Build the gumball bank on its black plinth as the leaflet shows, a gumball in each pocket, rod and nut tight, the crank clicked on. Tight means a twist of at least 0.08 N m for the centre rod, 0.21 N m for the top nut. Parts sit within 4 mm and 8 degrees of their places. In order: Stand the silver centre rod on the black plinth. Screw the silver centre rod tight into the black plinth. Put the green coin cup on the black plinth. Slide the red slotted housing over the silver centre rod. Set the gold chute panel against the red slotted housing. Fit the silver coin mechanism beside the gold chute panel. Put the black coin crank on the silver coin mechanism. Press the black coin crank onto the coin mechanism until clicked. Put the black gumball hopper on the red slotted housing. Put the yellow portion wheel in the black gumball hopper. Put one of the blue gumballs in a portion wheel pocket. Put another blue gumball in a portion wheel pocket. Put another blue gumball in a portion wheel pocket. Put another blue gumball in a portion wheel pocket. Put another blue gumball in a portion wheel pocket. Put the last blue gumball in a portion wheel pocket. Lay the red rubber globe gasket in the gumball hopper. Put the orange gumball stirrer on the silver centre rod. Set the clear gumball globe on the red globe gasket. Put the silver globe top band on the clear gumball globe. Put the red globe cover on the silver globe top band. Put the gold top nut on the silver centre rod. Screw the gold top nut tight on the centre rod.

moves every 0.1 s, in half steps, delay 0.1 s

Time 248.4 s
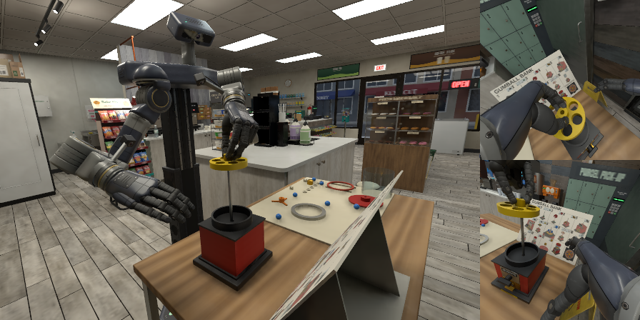C514 R458558368546585525578474443096t515467610i521626610m504627612r488627608l470622587e386549435 L492528386474595482447501585016t515472625i523442626m506441625r490457556l478458551e505527480

L503528503497516500500
L503550503497512500500
L500566503
L500574503
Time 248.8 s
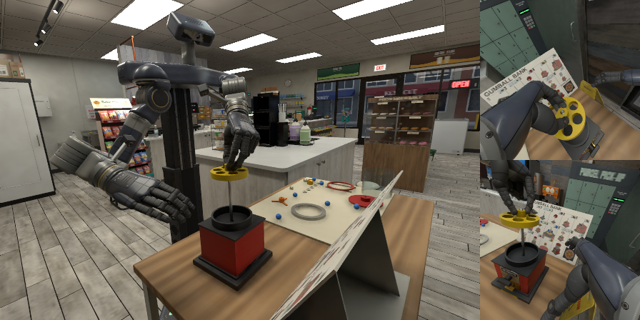C514 R458558368546585525578474443096t515467610i521626610m504627612r488627608l470622587e386549435 L492539386472595484454502589016t515472625i523442626m506441625r490457556l478458551e506533484

L501574504
L500572506
L501572504
L500566503
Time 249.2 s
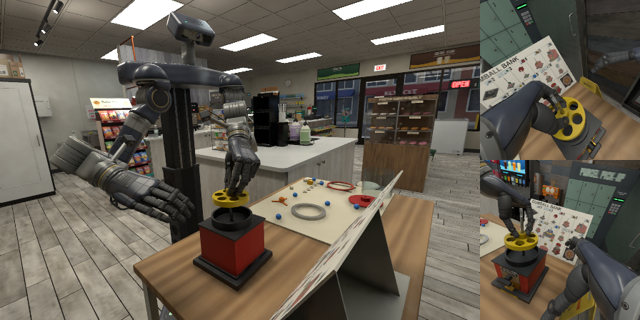C514 R457558368546585525578474443096t515467610i521626610m504627612r488627608l470622587e386549435 L492556386472595484454502589016t515472625i523441626m506441625r490457556l478458551e505540490

L500558503
L501544504
L500528506
L500512503
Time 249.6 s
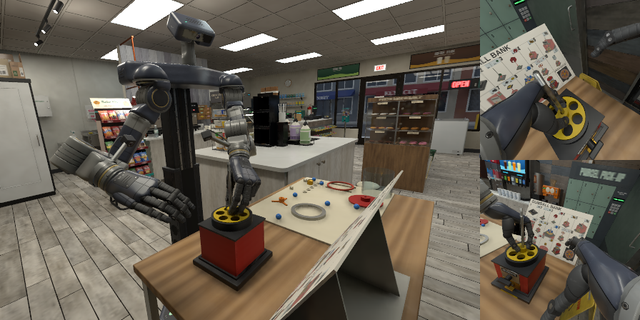C514 R458558368546585525578474443096t515467610i521626610m504627612r488627608l470622587e386549435 L492566386472595483454502589016t515472625i523441626m506441625r490457556l478458551e504543493

Lt500485496m500507497
hold
hold
Lt500492498i500504498m500504498
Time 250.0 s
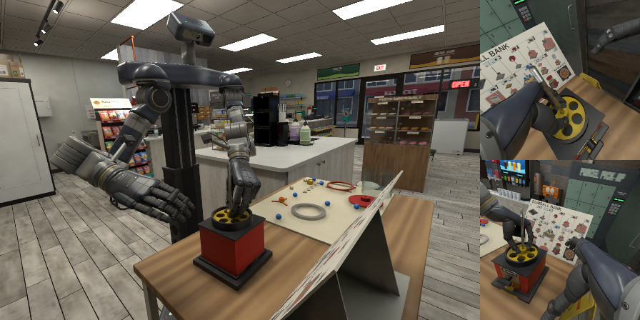C514 R458558368546585525578474443096t515467610i521626610m504627612r488627608l470622587e386549435 L492567386472595483454502589016t515472625i523442626m506441625r490457556l478458551e504543493

Lt501500500i500500501m499500500
Lt500501500i500498500m500499500
Lt500502500i499497500m500497500
Lt500503500i499496500m500496500
Lt500507500i500490500m500491500r500501502l500501501
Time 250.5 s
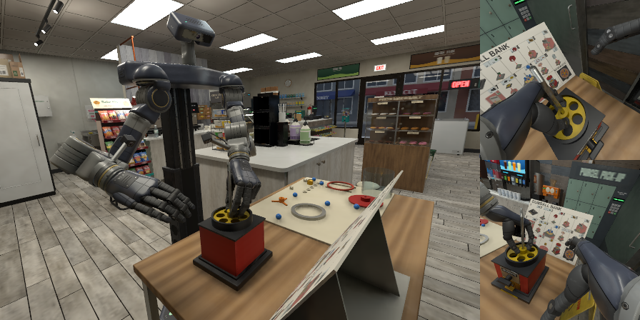C514 R458558368546585525578474443096t515467610i521626610m504627612r488627608l470622587e386549435 L492567386472595483454502589023t515475625i522438626m506438625r490457556l478458551e504543493

Li501489500m500490500r501503503l501503503
Lt500502500r500501505l500501504
Lr500501503l500501503
Li500500499r500500506l500499504
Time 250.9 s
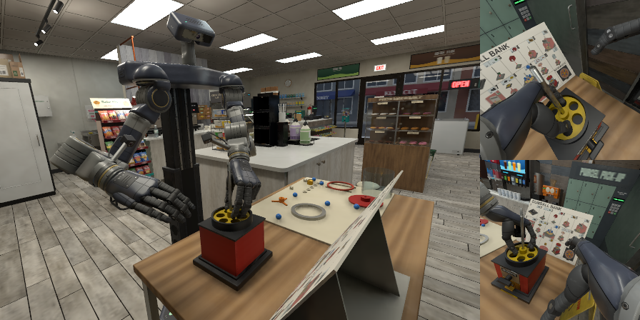C514 R458558368546585525578474443096t515467610i521626610m504627612r488627608l470622587e386549435 L492567386472595483454502589037t515479625i523427626m506428625r490459560l478460555e504543493

Lr500501505l501501504
Lr500500504l501501504
L503490506r500500502
L507476507
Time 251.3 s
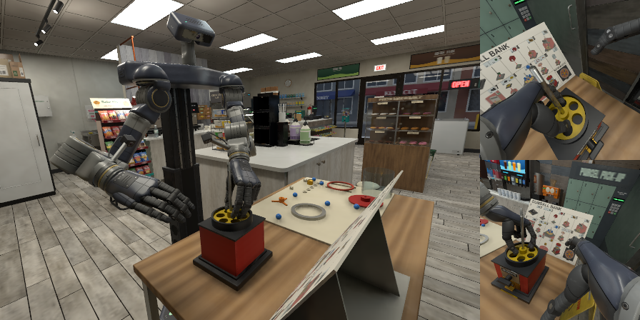C514 R458558368546585525578474443096t515467610i521626610m504627612r488627608l470622587e386549435 L492566386472595483454502589036t515479625i523428625m506428625r490460566l479461559e504543493

L513460510
L515444513
L515442513
L514450512
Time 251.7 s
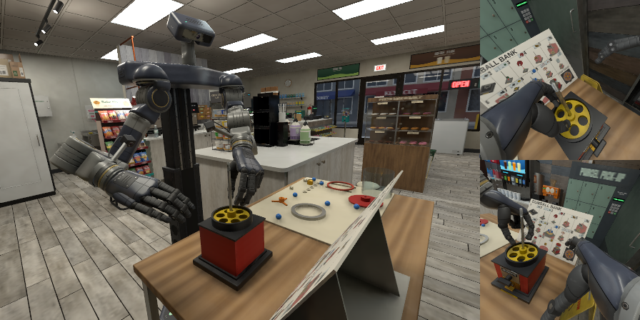C514 R458558368546585525578474443096t515467610i521626610m504627612r488627608l470622587e386549435 L495555388472595483454502589036t515479625i523428625m506428625r490460566l479461559e506542491

L508466509
L504484504
hold
hold
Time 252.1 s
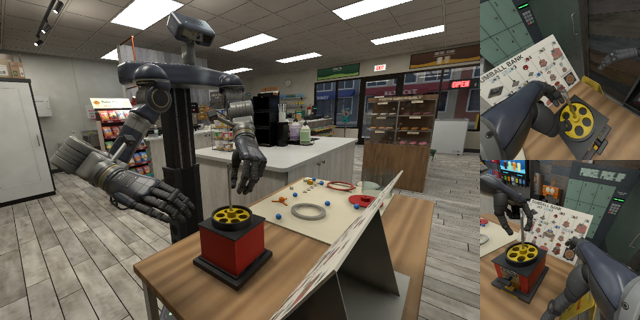C514 R458558368546585525578474443096t515467610i521626610m504627612r488627608l470622587e386549435 L497551389472595483454502589036t515479625i523428625m506428625r490460566l479461559e507540490

hold
Lt499501500i500498501m500501500
Lt499508501i499490502m499510494
Lt500519501i496478502m499525477
Lt500527499i495473499m500525462
Lt500525497i494479496m501514463
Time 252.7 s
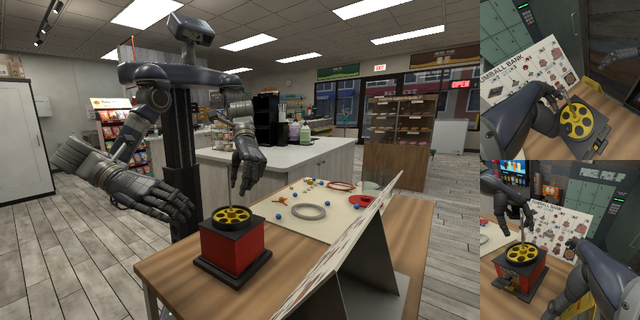C514 R458558368546585525578474443096t515467610i521626610m504627612r488627608l470622587e386549435 L497551389472595483454502589054t515497626i520405627m505452601r490460566l479461559e507540490

Lt500515497i495489496m501505477
hold
Lm500501494
hold
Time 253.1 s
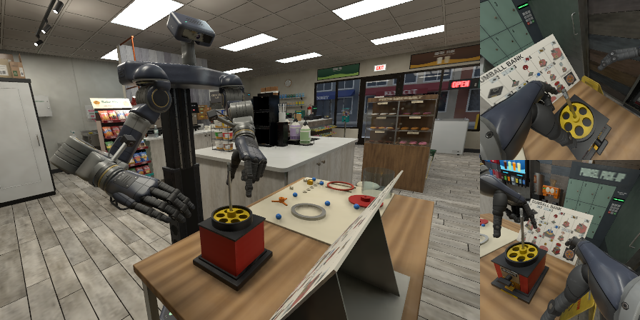C514 R458558368546585525578474443096t515467610i521626610m504627612r488627608l470622587e386549435 L497551389472595483454502589071t515512623i515395623m506457577r490460566l479461559e507540490

hold
L512502524t500488501i500514502e514510512
L528506546501500499500t500484501i500519502
L544512566t500486501i500516501
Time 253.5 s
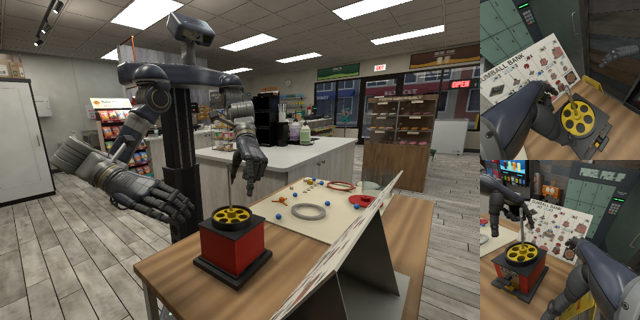C514 R457558368546585525578474443096t515467610i521626610m504627612r488627608l470622587e386549435 L500552393473595484454502589055t515502624i515407625m506457575r490460566l479461559e509543494

L552516580501500499500t500488500i500513500
L555518586503502497500t500486500i500512500
L555516586503502497500t500487500i500512500
L557518584501500496500t500489500i500505500
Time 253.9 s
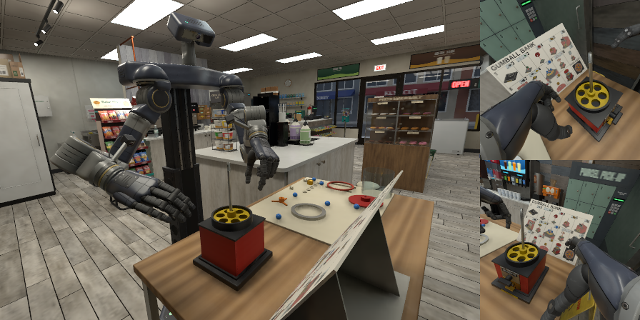C514 R458558368546585525578474443096t515467610i521626610m504627612r488627608l470622587e386549435 L512556411474595485454502589030t515485624i515423625m506457575r490460566l479461559e511552507

L558518586503500497500t500497500i500505500
L557518587503500497500t500498500
L557518587503500497500t500501500i500501500
L558518586503500497500t500496499i500504499m500500499r500500499
